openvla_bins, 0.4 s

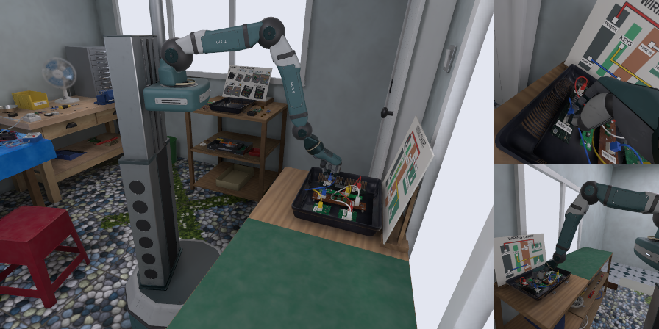R 338 48 1157, 11 81 57, 92 14 -38, 2, tips 16 35 124, 16 58 125, 6 45 63. Base. Camera 1358, 2 -91 -42

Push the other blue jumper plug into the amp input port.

127 132 126 128 128 128 2 128 127 128 128 129 128 128 128 128 128 128 128
